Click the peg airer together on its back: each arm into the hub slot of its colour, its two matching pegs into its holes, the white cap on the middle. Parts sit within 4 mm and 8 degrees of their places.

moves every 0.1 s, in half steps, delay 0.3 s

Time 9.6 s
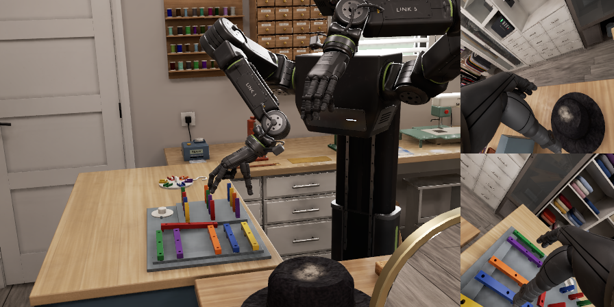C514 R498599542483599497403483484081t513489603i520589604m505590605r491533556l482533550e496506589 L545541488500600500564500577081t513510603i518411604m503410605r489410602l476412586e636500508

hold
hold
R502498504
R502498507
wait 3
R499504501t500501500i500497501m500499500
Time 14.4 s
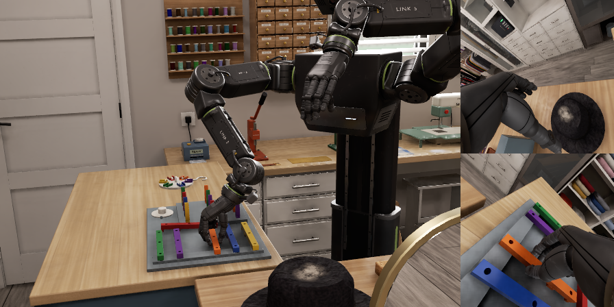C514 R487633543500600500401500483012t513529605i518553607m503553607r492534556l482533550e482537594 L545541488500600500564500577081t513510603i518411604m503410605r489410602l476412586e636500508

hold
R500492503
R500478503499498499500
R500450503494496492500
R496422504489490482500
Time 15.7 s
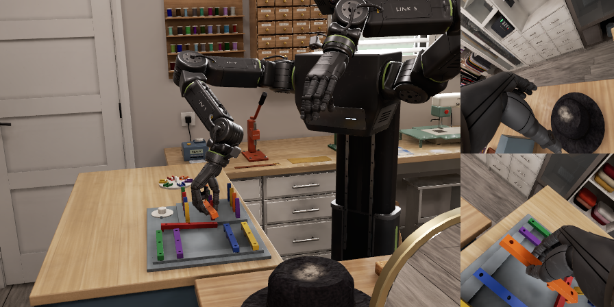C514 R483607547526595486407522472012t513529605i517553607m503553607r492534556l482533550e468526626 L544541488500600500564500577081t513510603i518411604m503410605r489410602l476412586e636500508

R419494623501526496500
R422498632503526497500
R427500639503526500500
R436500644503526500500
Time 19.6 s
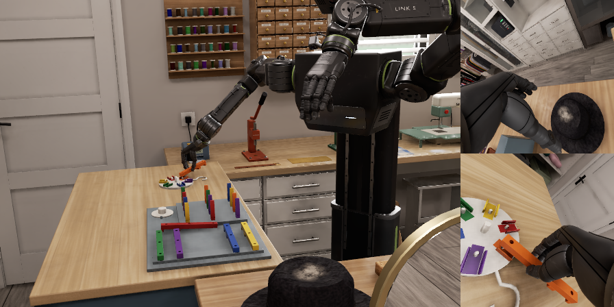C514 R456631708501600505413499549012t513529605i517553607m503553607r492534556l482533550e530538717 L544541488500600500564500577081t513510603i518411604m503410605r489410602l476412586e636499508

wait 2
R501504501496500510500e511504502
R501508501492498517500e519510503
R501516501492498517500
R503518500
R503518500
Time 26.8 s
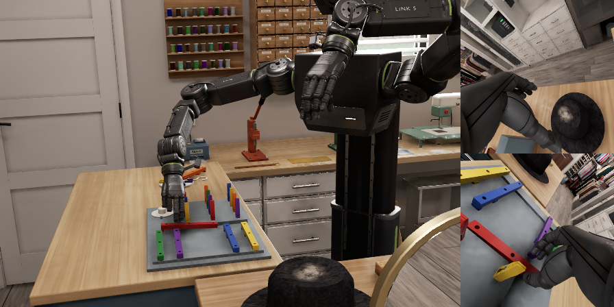C514 R460627572493600499517500402030t512518605i520561605m505560605r492534556l482533550e471555662 L544541488500600500564500577081t513510603i518411604m503410605r489410602l476412586e636500508

R504514501t500504499i500499500m500499500
R504520501t501511498i500495499m500495499r500500498l500500499
R506522500t500501500i500499500m501500500r500499500l500501500
R503520500t501507499i500497500m500496499r500500499l500500499
R503518500t500496501i500500501m500500501r500500501l500500501
R503514500i500499500
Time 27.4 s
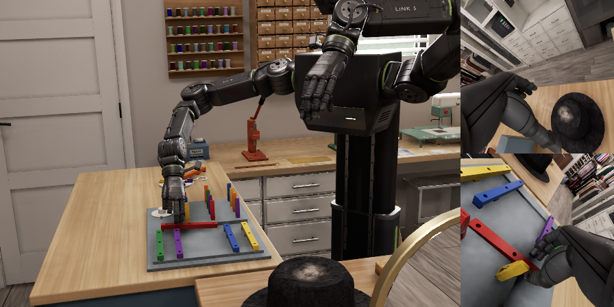C514 R460629572493600499517500402023t513523604i520559605m505558605r492534555l482533550e471556662 L544541488500600500564500577081t513510603i518411604m503410605r489410602l476412586e636500508

R503512500
hold
hold
hold
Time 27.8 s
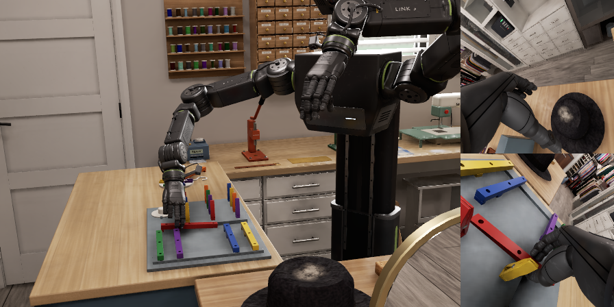C514 R460632571493600499517500402021t513523604i520557605m505557606r492534556l482533550e471558661 L544541488500600500564500577081t513510603i518411604m503410605r489410602l476412586e636500508

Rt500499500
Rm500500499
hold
R500502503
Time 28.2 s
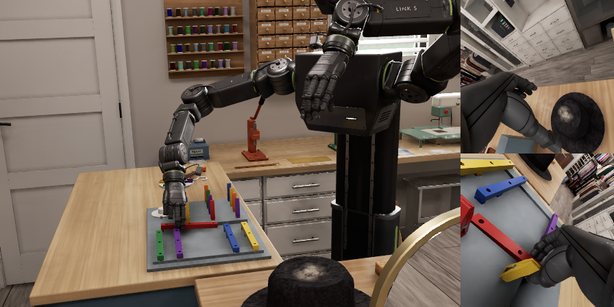C514 R460633571493600499517500401021t513523604i520556605m505556606r492534556l482533550e471558661 L545541488500600500564500577081t513510603i518411604m503410605r489410602l476412586e636500508

R497498503m500501500
R493496502t500498501
R489498501t499498501
R490500499t499499500
R494502500t500501500
hold
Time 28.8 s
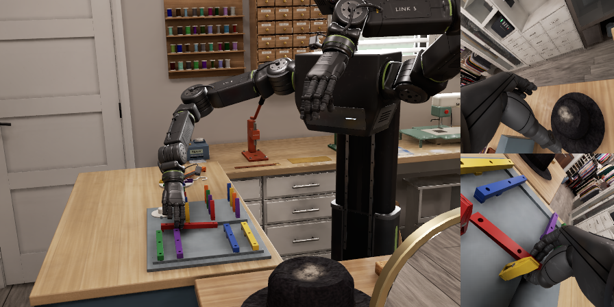C514 R459633571493600499517500401023t513521605i520556605m505557605r492534556l482533550e471558661 L544541488500600500564500577081t513510603i518411604m503410605r489410602l476412586e636500508

R500502500m500500501
hold
hold
hold
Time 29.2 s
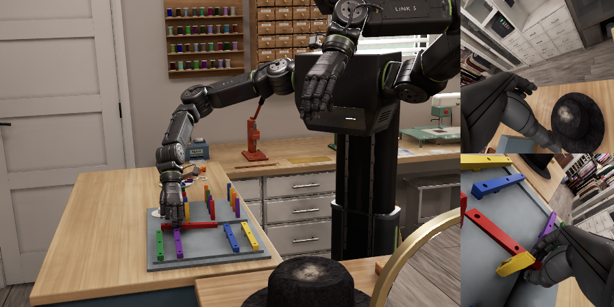C514 R458633571493600498517500402022t512522605i520556605m505557605r492534556l482533550e471558660 L544541488500600500564500577081t513510603i518411604m503410605r489410602l476412586e636500508

hold
Rt501507500i498496500m498500500
Rt501509500i499496500m498495501
Ri499496500
Ri500496500
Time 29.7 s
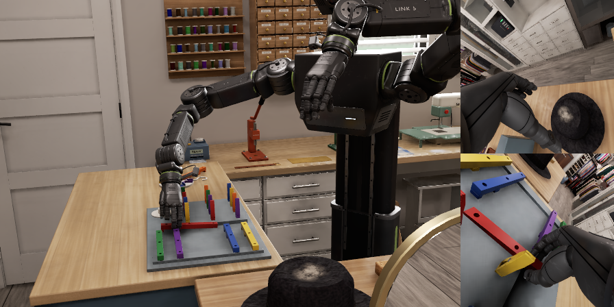C514 R458633571493600498517500401022t513522605i519556605m505556605r492534556l482533550e471558660 L544541488500600500564500577081t513510603i518411604m503410605r489410602l476412586e636500508

Rt500507499i500496500
Rt500510497i500496500
Ri500496500
Rt499509497i499496500
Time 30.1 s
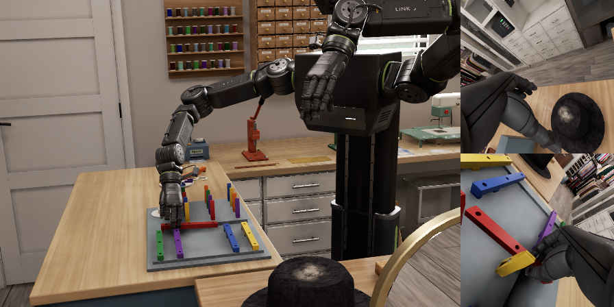C514 R458633571493600498517500401013t513527605i518553606m503553607r492534556l482533550e471558660 L544541488500600500564500577081t513510603i518411604m503410605r489410602l476412586e636500508

Rt499510497
Rt499510497i499494499
hold
hold
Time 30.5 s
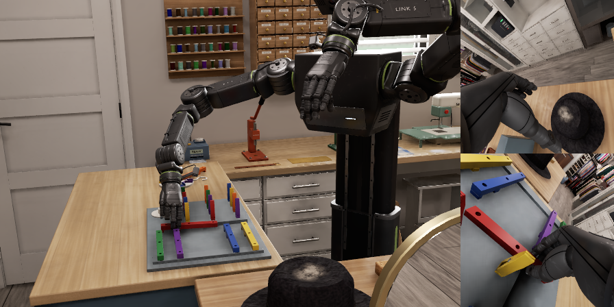C514 R458633571493600498517500401012t513529605i518554607m503554607r492534556l482533550e471558660 L544541488500600500564500577081t513510603i518411604m503410605r489410602l476412586e636500508

R503488503
R503474503
R501444501
R501418501
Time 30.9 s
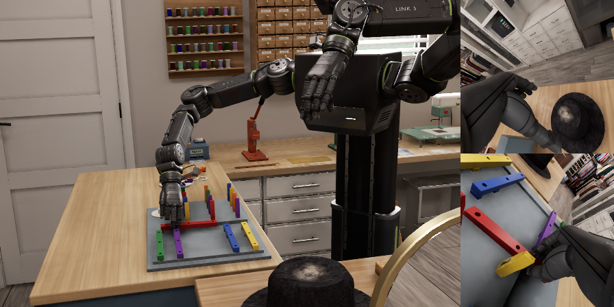C514 R458633571493600498517500401012t512530605i518554607m503555607r492534556l482533550e471558660 L544541488500600500564500577081t513510603i518411604m503410605r489410602l476412586e636500508

R501400501
R504396501
R504412501
R503436500
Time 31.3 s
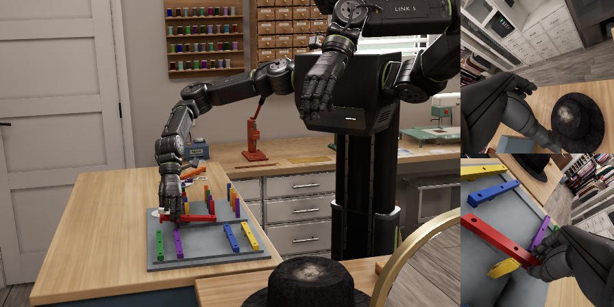C514 R458625571493600498517500401012t511530605i518554607m503555608r492534556l482533550e471555662 L544541488500600500564500577081t513510603i518411604m503410605r489410602l476412586e636500508

R503464500
hold
R501492501
hold
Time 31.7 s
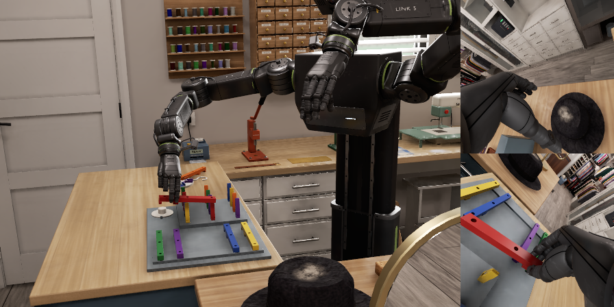C514 R458611571493600499517500401012t511530605i518554607m503555608r492534556l482533550e471550665 L544541488500600500564500577081t513510603i518411604m503410605r489410602l476412586e636500508

hold
hold
R501494501e497488495 L504494501
R501482501e497476495 L504480501e497482500
R501462501e498462496 L501462501e497466500
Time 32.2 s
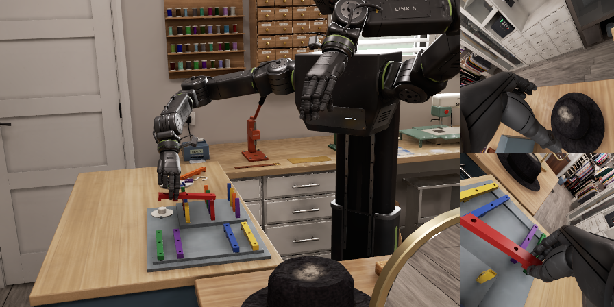C514 R458610571493600498517500401012t511530605i518554607m503555608r492534556l482533550e471550665 L544541488500600500564500577081t513510603i518411604m503410605r489410602l476412586e636500508

R504444501e500452497 L503444503e497452500
R504434501e500446497 L503436503e496444499
R504436501e498442496 L504438501e497442500
R503448500e500448494 L503450500e497446497
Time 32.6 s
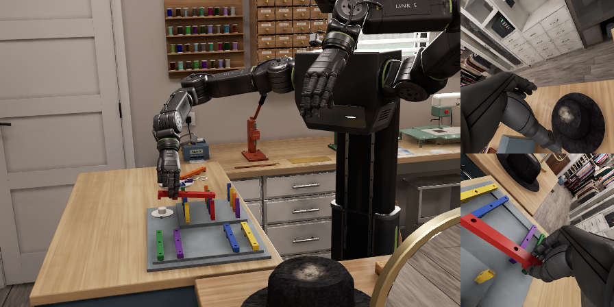C514 R458607571493600499517500401012t511530605i518554607m503555608r492534556l482533550e471545665 L544538488500600500564500577081t513510603i518411604m503410605r489410602l476412586e636496508

Re498464493 L503470500e497462497
hold
R501496501
hold
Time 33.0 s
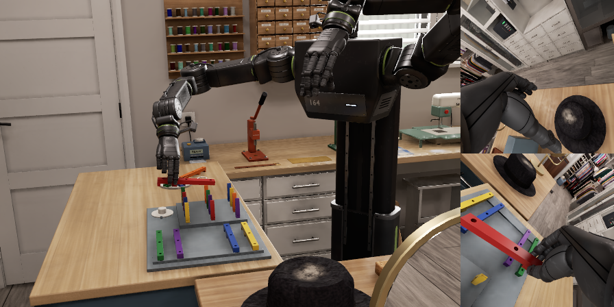C514 R458597571493600499517500401012t511530605i518554607m503555608r492534556l482533550e471536665 L544528488500600500564500577081t513510603i518411604m503410605r489410602l476412586e636487508

hold
B499497495
B494490482
B488480463
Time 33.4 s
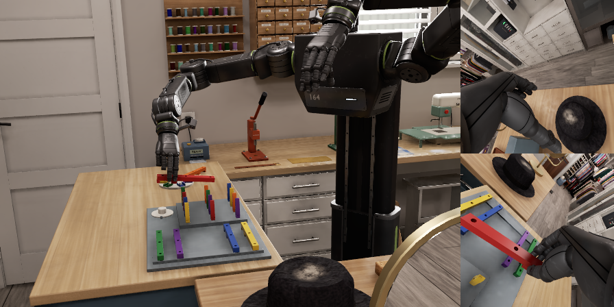C514 R458597571493600499517500401012t511530605i518554607m503555608r492534556l482533550e471536665 L544527488500600500564500577081t513510603i518411604m503410605r489410602l476412586e636486508

B483471447
B480465438
B479464437
B481468443
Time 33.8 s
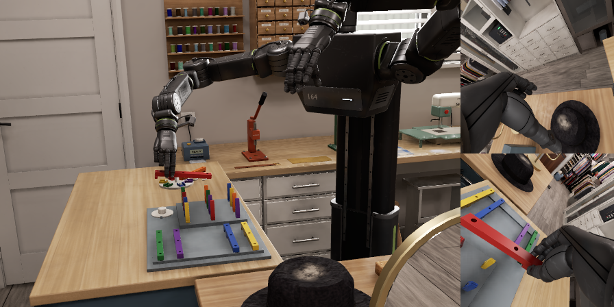C514 R454596585493600500511501401012t511530605i518554607m503555608r492534556l482533550e472535675 L535528495500600501569499573081t513510603i518411604m503410605r489410602l476412586e629486510

B486476457
B492487476
B497492487
B499487480
